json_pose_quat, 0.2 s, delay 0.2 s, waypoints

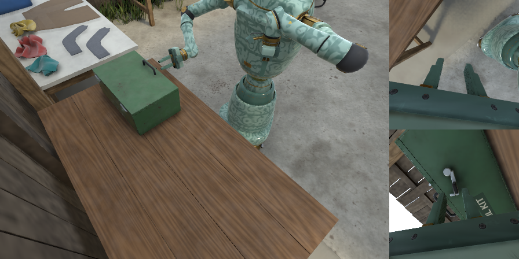R 593 -242 111, 100 1 0, 0 36 -93, 30. L 349 230 240, 14 10 -98, -81 -56 -17, 40. Base. Camera 1047 668 863, -35 -48 -81, -79 61 -2
{"right": {"position": [0.593, -0.242, 0.111], "rotation": [0.586, -0.401, 0.581, -0.398], "gripper": 0.030}, "left": {"position": [0.349, 0.230, 0.240], "rotation": [0.079, -0.883, 0.461, -0.039], "gripper": 0.040}, "base": [0.000, 0.000, 0.000]}

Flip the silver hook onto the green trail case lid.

{"right": {"position": [0.616, -0.243, 0.107], "rotation": [0.578, -0.412, 0.577, -0.405]}, "base": [-0.001, 0.000, 0.000]}
